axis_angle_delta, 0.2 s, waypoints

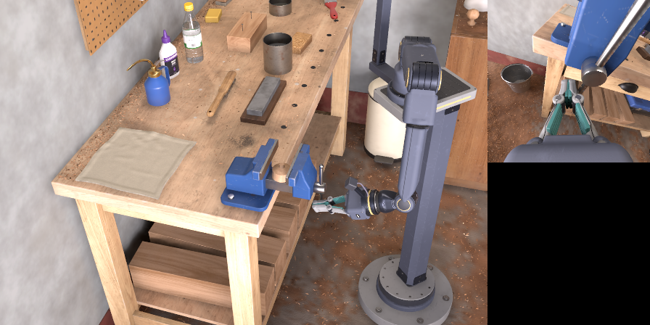R 517 173 -2, 67 -66 -33, -58 -75 32, 0. Camera 1144 1165 1119, -30 -71 -64, -90 43 -6

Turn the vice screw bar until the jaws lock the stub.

position: -3.7 -3.7 1.0; rotation: 0.38 0.86 -0.34 1.1; gripper: 0.0
